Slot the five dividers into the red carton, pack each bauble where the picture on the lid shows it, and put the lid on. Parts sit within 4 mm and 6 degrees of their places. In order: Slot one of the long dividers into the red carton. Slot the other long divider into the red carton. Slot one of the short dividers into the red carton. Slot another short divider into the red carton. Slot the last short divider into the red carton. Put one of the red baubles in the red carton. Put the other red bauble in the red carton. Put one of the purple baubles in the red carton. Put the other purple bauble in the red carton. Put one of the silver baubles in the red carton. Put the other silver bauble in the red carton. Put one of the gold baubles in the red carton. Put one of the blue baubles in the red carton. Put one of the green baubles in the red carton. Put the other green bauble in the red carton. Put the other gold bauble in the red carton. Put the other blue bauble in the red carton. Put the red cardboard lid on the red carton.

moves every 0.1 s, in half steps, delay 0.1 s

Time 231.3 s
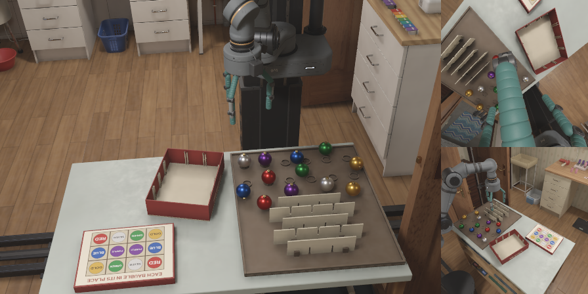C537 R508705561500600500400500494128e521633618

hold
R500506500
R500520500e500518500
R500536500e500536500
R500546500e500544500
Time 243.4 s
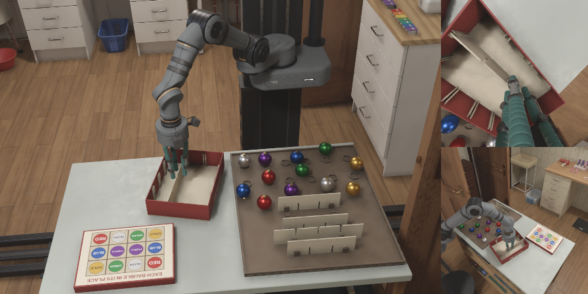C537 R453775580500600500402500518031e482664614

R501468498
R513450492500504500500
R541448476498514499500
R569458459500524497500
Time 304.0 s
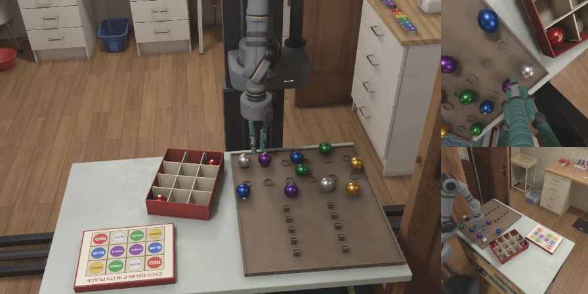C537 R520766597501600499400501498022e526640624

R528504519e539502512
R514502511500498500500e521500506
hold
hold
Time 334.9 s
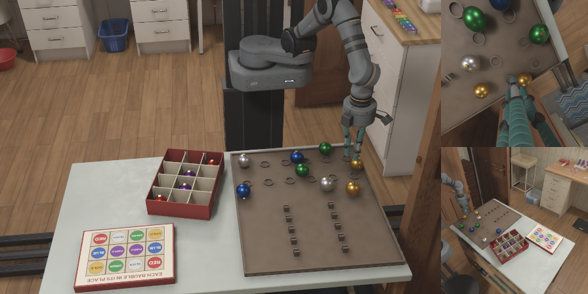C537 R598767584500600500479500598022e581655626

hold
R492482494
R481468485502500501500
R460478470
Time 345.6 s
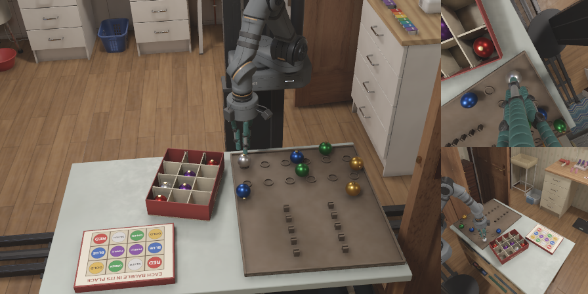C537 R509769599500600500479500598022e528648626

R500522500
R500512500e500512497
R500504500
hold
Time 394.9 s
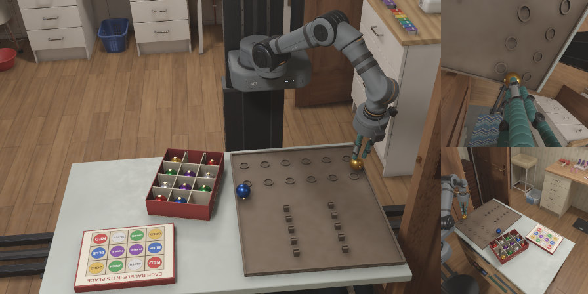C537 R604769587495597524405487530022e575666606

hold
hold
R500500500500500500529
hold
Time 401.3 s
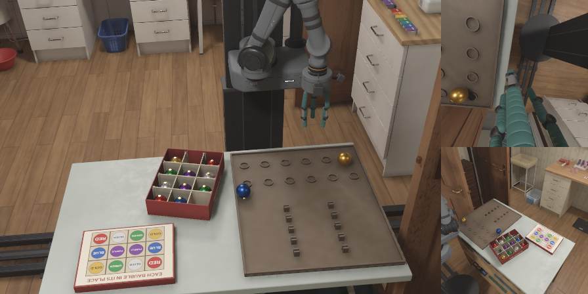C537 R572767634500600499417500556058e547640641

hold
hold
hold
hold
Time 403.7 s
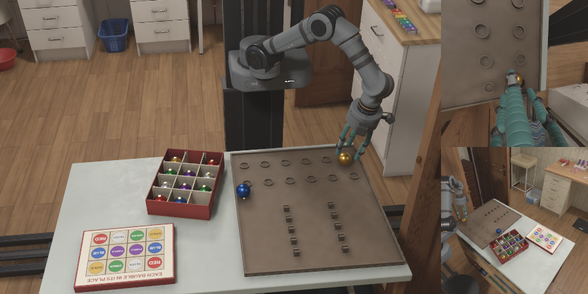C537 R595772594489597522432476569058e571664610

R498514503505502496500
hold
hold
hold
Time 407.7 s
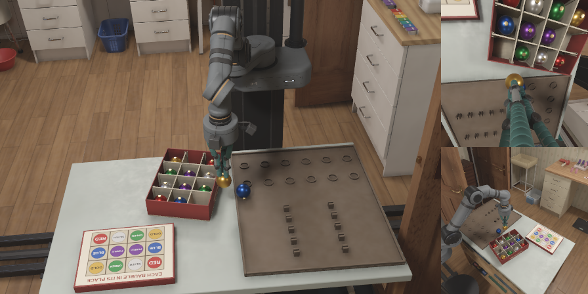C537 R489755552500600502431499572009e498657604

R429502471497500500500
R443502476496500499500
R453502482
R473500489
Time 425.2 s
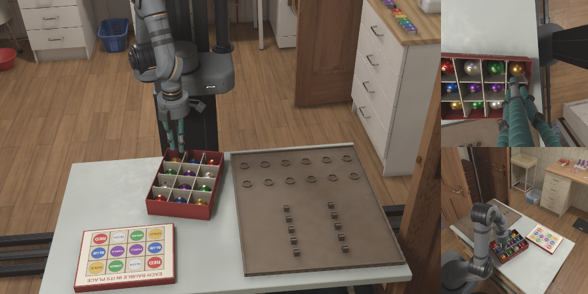C537 R451761595500600500442500582022e436641628

B500437500
B500438501
B500443501
B500451500
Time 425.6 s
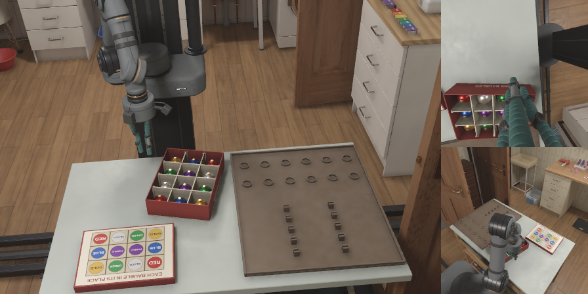C537 R424761593500600500442500582022e410641626

B500461500
B500473500
B500486500
hold
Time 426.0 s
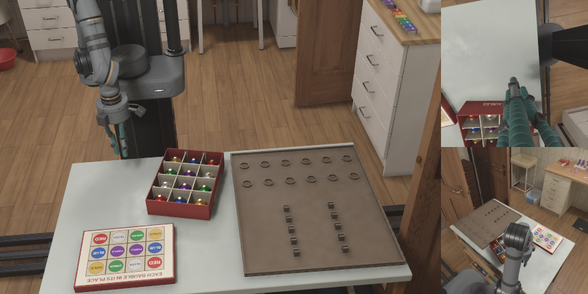C537 R406761592501600500442500582022e392641625

hold
hold
hold
hold
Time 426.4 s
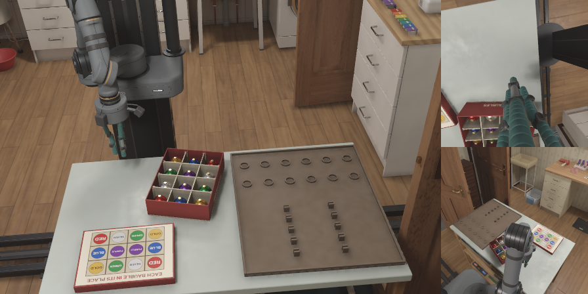C537 R406761592500600500442500582022e391641625

hold
hold
R503500472497508500540
R508502443496516499540
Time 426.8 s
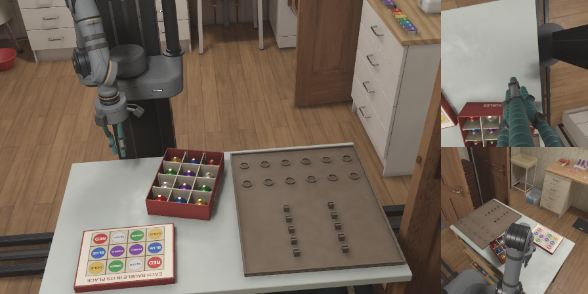C537 R405761592500600500442500582022e391641625

R512504418491522498540
R513504404488524499540
R513502397488528499540
R512502391488530499540
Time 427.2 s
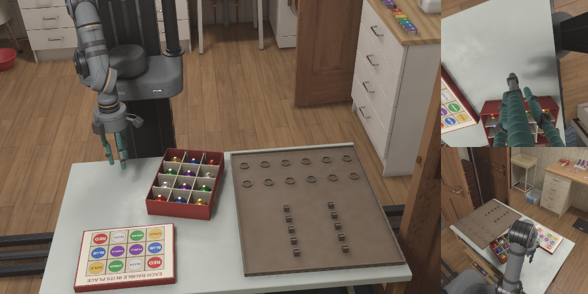C537 R407762576501600495455505589046e394644617

R515504388487530500540
R515504388486530499540
R515502388486530499540
R512502388486530499539
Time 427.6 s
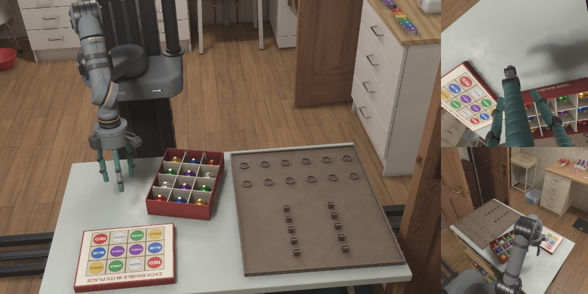C537 R410763553499599488476512596081e398650604

R513502387486530499500
R515504388486530499500
R515508388486530499500
R514514390486530499500
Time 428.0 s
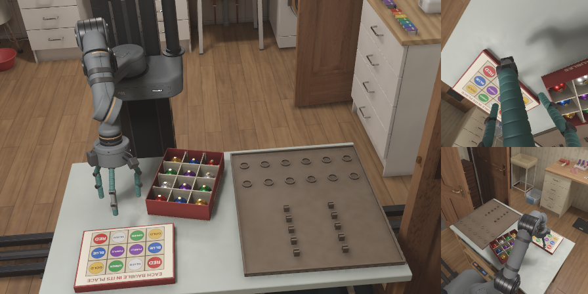C537 R413764526496598479501521598120e405662589

R512526396486528499500
R513540404486528499500
R510546417487526500500
R509544429487522500500
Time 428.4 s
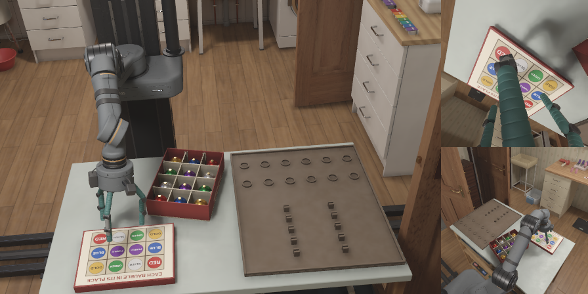C537 R415770505492596473522528593120e412678577

R508536443490518500500
R506528456490514500500
R502516474
hold
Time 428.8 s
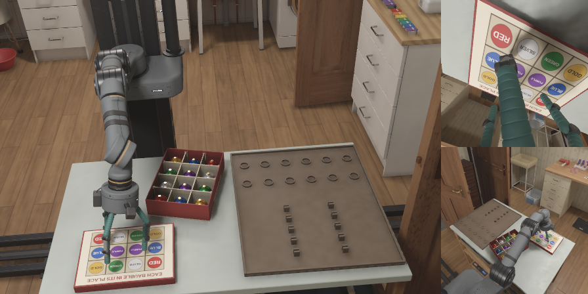C537 R417777495488594469533533589120e415688573

hold
hold
R503510500
R503518500
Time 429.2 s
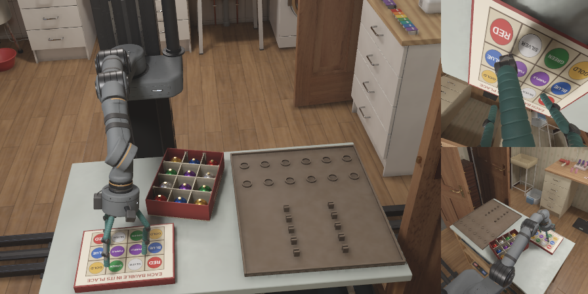C537 R417778494488594468533534588120e416689572

R500520500
R497514500
R485512506501494498500
R470512513501488498500
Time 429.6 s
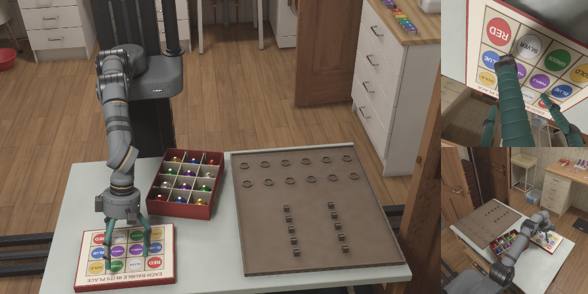C537 R417780494488594468533535588121e416691572

R453510519500484500500e449474514
R442510524500480500500
R434510528502476501500
R430510530502474501500
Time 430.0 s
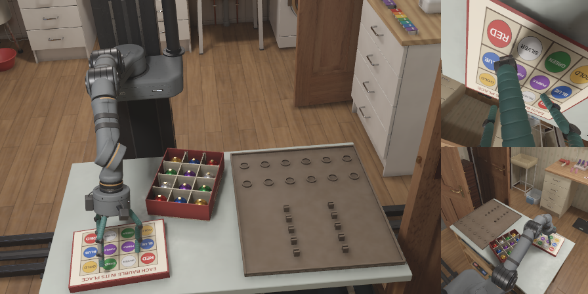C537 R409780497493594466524534591121e407686574

R431510531502474501500
R429510531502474501500
R429510531500474503500
R429510531500474503500
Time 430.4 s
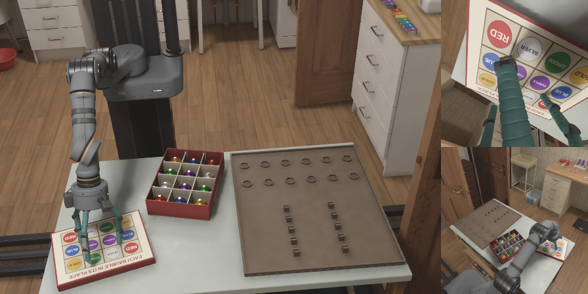C537 R396780503499594466507534594120e394680578

R430510532502474501500
R430510530502474501500
R434510528499476502500
R442510526499478502500
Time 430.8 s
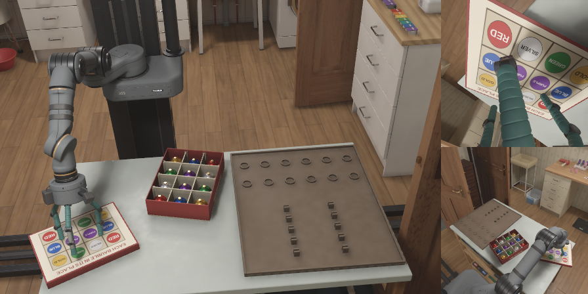C537 R382780509505594466490534593120e380678582

R450510522502482501500
R458510519502484501500
R466510515499488502500
R473508512499490502500
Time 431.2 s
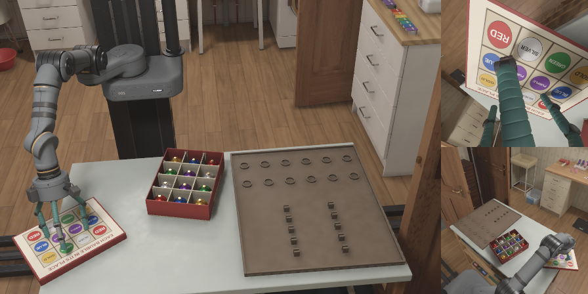C537 R372780514510594467477534591120e371678586

R484506508
R493502502
R497490500
R497476500
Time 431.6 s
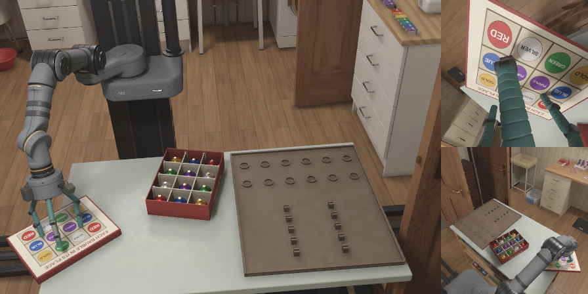C537 R369780515511594467473534590120e368678587

R500462500
R500458500
R500474500
R500492500
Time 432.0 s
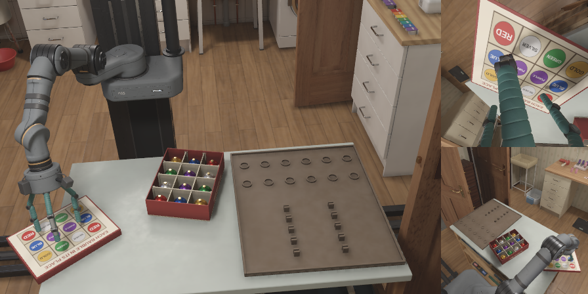C537 R369773515510594467473535590120e369673589

hold
hold
R488498519495502486460
R475494536491506473460
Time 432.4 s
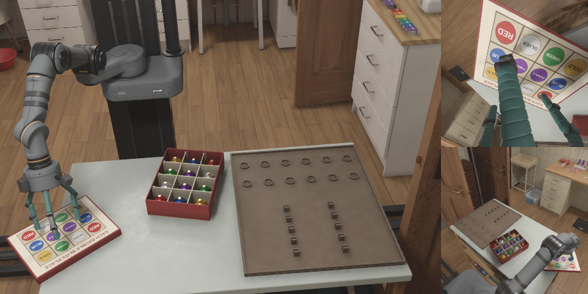C537 R369772516511594467473535590120e367672591

R462490547487508468460
R465490546487506468460
R470492545488506466460
R470490545487508465460e429524564
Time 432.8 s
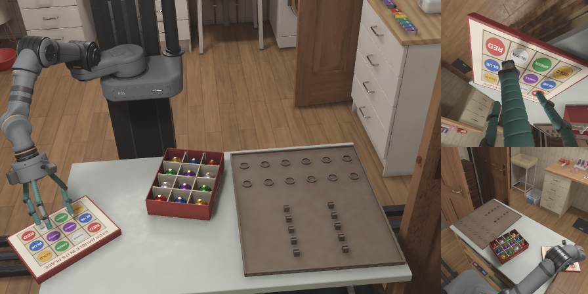C537 R362771524527587459485546588097e355672600

R466490547487508465468e432530566
R465490549487506465500e434534558
R466490545487506465500e437532550
R467490543487506465500
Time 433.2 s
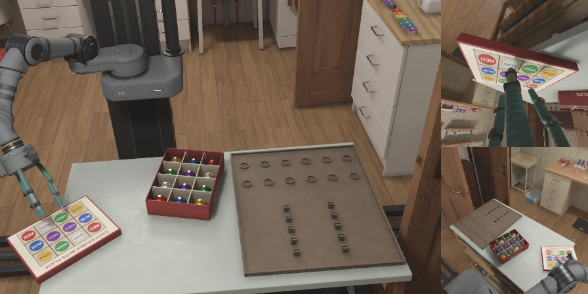C537 R356769534544574449502555583061e341677613

R469492544487506465500
R467494543487508465500
R472502537487508465500
R477510530488506466500
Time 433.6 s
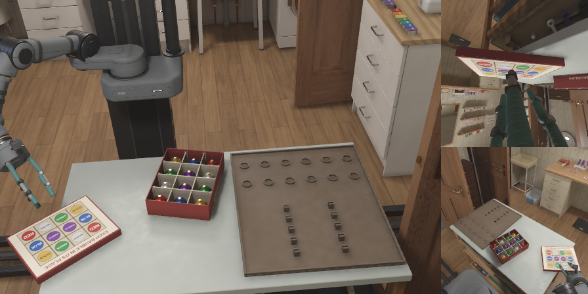C537 R349767543558555440522561577056e329685622

R482520524487506468500
R484526521487508468500e460578507
R489536514488508466500e466590502
R495542506488508466500
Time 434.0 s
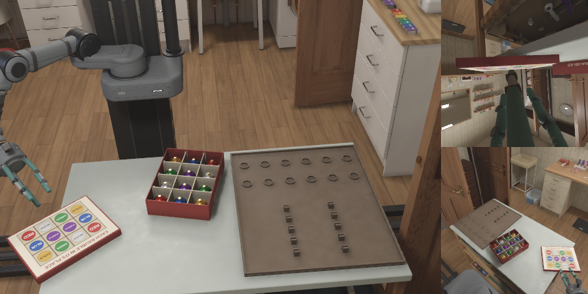C537 R345771549565534432541560569056e320699626

R499550502487508468500
R497552500486508469500
R500548500489506472500
R501538498493506477500
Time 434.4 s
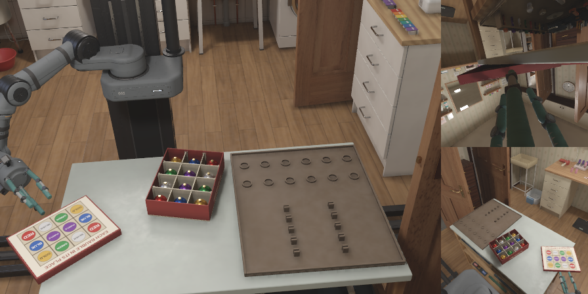C537 R344780550567510427558554561056e317724627

R501522498495504486500
hold
hold
R499500502
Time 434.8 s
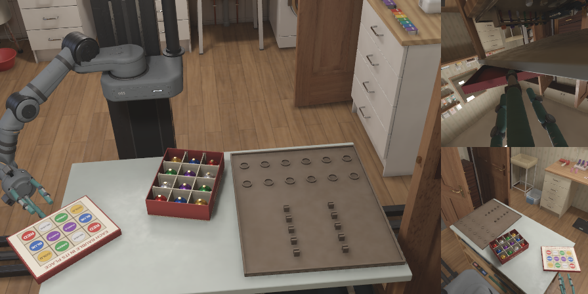C537 R344786550566499425565550557056e319738628

R503500500
R514502485500502503500
R525502471
R529500469
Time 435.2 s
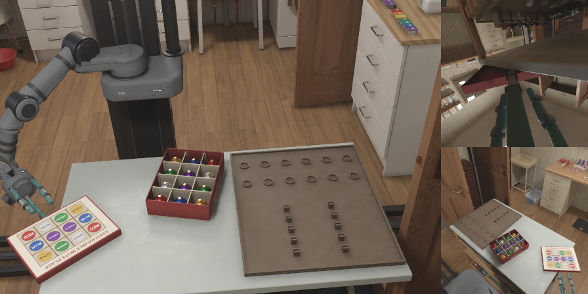C537 R345786549565500424565550557056e319737627

R521500476500502500500
R510500487
R502500497
hold
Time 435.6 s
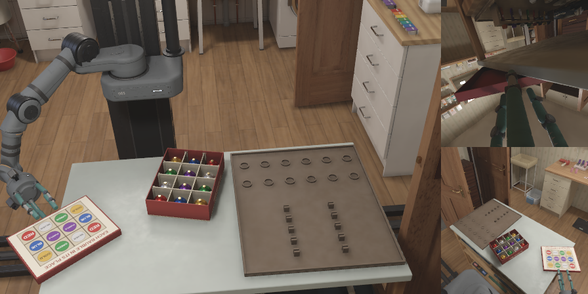C537 R349786543565500424566550556056e322736622

R500500500
R500500500500500500475
hold
hold
hold
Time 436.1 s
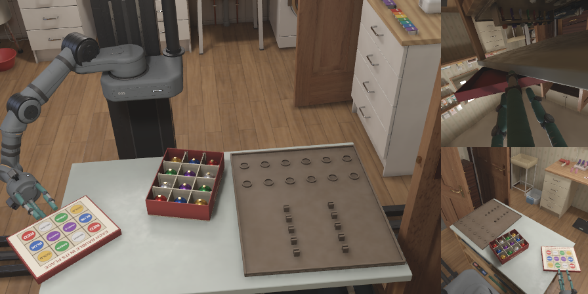C537 R349786543565500424566550556049e322736622

hold
hold
hold
hold
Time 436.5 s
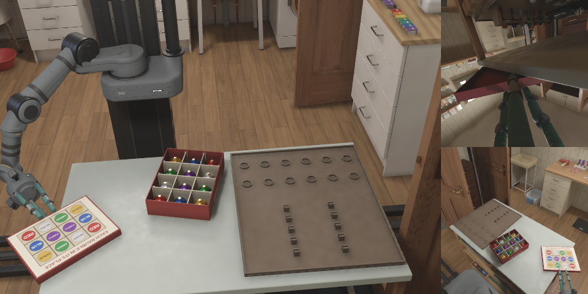C537 R349786543565500424566550556037e322736622

R500498500
R500484500
R500466500
R500448500
R502434501
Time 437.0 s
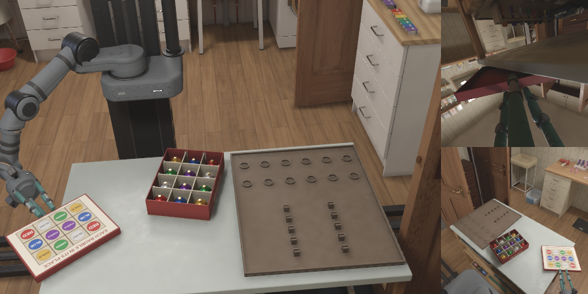C537 R349783543564501424566550556037e322731622

R504422501
R512416504498496499500e504424508
R539422515498490499500
R567434528500482500500
